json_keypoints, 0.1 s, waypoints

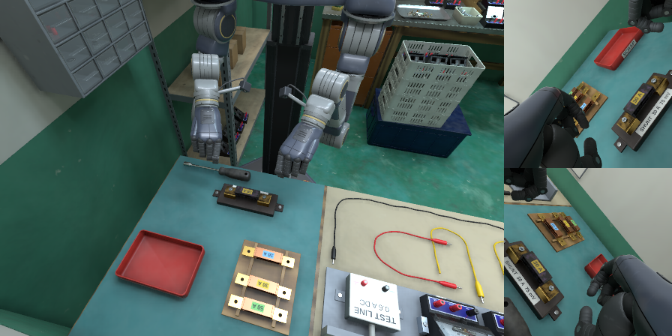R 427 -111 125, 20 1 -98, 92 35 19, 6, tips 17 32 106, 18 62 108, 6 43 74, -10 40 66, -21 39 60. L 429 88 124, 19 -2 -98, -91 37 -19, 6, tips 18 -32 106, 18 -62 108, 6 -43 74, -10 -40 66, -21 -39 59. Base. Camera 847 106 633, -62 -17 -77, -25 97 0
{"right": {"points": [403.0, -111.6, 242.4, 414.8, -115.4, 122.3, 438.8, -106.2, 127.3], "thumb": [17.4, 31.6, 106.4], "index": [17.9, 62.2, 108.1], "middle": [6.4, 43.4, 74.4], "ring": [-9.8, 40.1, 66.2], "little": [-21.4, 39.1, 59.7]}, "left": {"points": [405.6, 90.3, 241.7, 417.3, 93.0, 121.6, 440.5, 83.4, 126.4], "thumb": [17.9, -32.0, 106.1], "index": [17.9, -61.8, 107.9], "middle": [6.4, -43.3, 74.3], "ring": [-9.6, -40.2, 65.6], "little": [-21.4, -39.1, 59.2]}, "base": [0.0, 0.0, 0.000]}

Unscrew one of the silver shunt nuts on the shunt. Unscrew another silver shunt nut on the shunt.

{"right": {"points": [426.4, -116.3, 233.2, 427.3, -103.9, 113.1, 452.8, -100.4, 116.5], "thumb": [18.1, 31.1, 106.2], "index": [17.4, 62.0, 108.3], "middle": [5.8, 43.4, 73.7], "ring": [-9.9, 40.0, 66.3], "little": [-21.3, 39.1, 59.8]}, "left": {"points": [444.8, 86.1, 227.4, 433.2, 72.0, 108.1, 456.7, 61.2, 109.9], "thumb": [18.0, -31.6, 106.6], "index": [17.9, -62.0, 107.9], "middle": [6.3, -43.3, 74.4], "ring": [-9.6, -40.2, 65.7], "little": [-21.3, -39.1, 59.3]}, "base": [-0.3, 0.0, 0.000]}
